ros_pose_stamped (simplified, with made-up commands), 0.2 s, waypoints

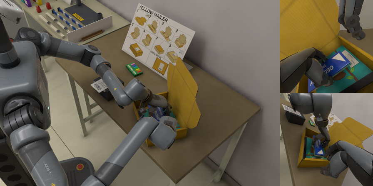R 554 -234 941, 11 14 -98, 53 83 18, 31, tips 17 23 124, 26 70 124, 6 71 124, -15 71 121. L 585 -89 874, 1 0 -100, -100 -1 -1, 53, tips 17 -13 123, 27 -82 125, 6 -83 124, -16 -83 121. Base. Camera 278 -810 1833, 20 67 -72, 96 -29 0
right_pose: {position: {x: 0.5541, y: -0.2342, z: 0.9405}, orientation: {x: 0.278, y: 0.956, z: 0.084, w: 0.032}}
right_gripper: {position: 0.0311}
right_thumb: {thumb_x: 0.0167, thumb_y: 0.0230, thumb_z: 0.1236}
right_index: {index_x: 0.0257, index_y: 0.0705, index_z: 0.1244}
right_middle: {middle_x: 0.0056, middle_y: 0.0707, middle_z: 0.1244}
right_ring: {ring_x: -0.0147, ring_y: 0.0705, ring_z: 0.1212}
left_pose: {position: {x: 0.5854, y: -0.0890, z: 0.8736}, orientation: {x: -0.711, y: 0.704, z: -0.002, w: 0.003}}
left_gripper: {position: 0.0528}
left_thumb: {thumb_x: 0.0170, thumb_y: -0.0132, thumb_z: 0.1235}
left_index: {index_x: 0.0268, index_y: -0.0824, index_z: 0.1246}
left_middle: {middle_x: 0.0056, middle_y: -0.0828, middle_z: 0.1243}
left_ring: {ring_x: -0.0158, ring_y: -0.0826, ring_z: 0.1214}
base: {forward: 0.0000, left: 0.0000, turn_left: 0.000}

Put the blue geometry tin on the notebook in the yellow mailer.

right_pose: {position: {x: 0.5538, y: -0.2342, z: 0.9407}, orientation: {x: 0.278, y: 0.956, z: 0.084, w: 0.032}}
right_gripper: {position: 0.0313}
right_thumb: {thumb_x: 0.0167, thumb_y: 0.0234, thumb_z: 0.1236}
right_index: {index_x: 0.0259, index_y: 0.0710, index_z: 0.1244}
right_middle: {middle_x: 0.0056, middle_y: 0.0708, middle_z: 0.1243}
right_ring: {ring_x: -0.0150, ring_y: 0.0706, ring_z: 0.1211}
left_pose: {position: {x: 0.5856, y: -0.0890, z: 0.8533}, orientation: {x: -0.710, y: 0.704, z: -0.003, w: 0.003}}
left_gripper: {position: 0.0383}
left_thumb: {thumb_x: 0.0180, thumb_y: -0.0324, thumb_z: 0.1206}
left_index: {index_x: 0.0258, index_y: -0.0714, index_z: 0.1238}
left_middle: {middle_x: 0.0056, middle_y: -0.0769, middle_z: 0.1235}
left_ring: {ring_x: -0.0157, ring_y: -0.0797, ring_z: 0.1213}
base: {forward: 0.0001, left: 0.0000, turn_left: 0.000}
